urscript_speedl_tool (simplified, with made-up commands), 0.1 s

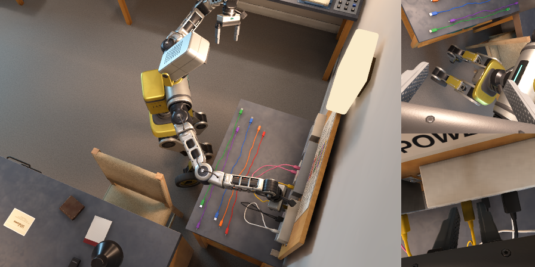R 258 1597 374, 37 91 -16, -39 0 -92, 26. L 25 1358 1158, -12 82 -56, -77 -43 -47, 110. Base. Camera 1823, -7 90 43, 100 8 0

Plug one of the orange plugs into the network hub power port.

right: speedl(in_tool([-0.015, 0.005, -0.090, -0.05, -0.02, 0.06]), a=5)
right: rq_move(195)
left: speedl(in_tool([0.000, 0.000, 0.000, 0.00, 0.00, 0.00]), a=5)
left: rq_move(0)
set_base([-0.002, 0.002, -0.01])
